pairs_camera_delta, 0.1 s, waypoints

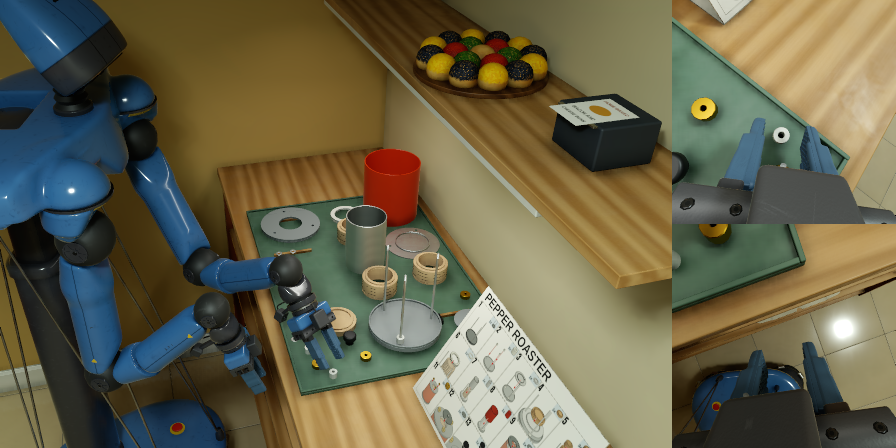R -174 351 1528, 37 77 52, 10 52 -85, 38. L -12 304 1537, 45 89 4, -71 38 -59, 38. Base. Camera 1156, 1 -84 -55

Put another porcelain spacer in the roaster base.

R: position x=+0 y=+0 z=+0 rotation rx=+0.1 ry=+0.0 rz=+0.4 | L: position x=+8 y=+23 z=+7 rotation rx=+0.0 ry=-0.2 rz=-0.1 | base forward=+0 left=+0 turn_left=+0.0
